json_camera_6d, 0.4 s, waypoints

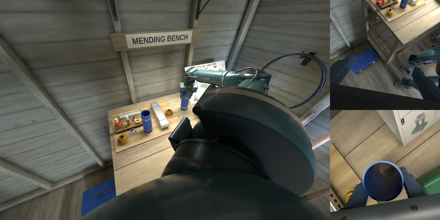R 150 -97 798, 0 51 86, 100 0 -1, 55. L -425 244 78, 23 12 97, 93 26 -26, 110. Base. Head -57 41. Camera 580, 0 -75 -66
{"right": {"position": [0.150, -0.097, 0.798], "rotation": [0.006, -0.860, 0.510, 1.000, 0.004, -0.005], "gripper": 0.055}, "left": {"position": [-0.425, 0.244, 0.078], "rotation": [0.278, -0.959, 0.053, 0.932, 0.256, -0.256], "gripper": 0.110}, "base": [0.000, 0.000, 0.000], "head": [-0.997, 0.720]}

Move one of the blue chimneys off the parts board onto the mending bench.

{"right": {"position": [0.150, -0.091, 0.804], "rotation": [0.006, -0.860, 0.510, 1.000, 0.004, -0.005], "gripper": 0.045}, "left": {"position": [-0.426, 0.244, 0.078], "rotation": [0.278, -0.959, 0.053, 0.932, 0.256, -0.256], "gripper": 0.110}, "base": [0.000, 0.000, 0.000], "head": [-0.997, 0.720]}
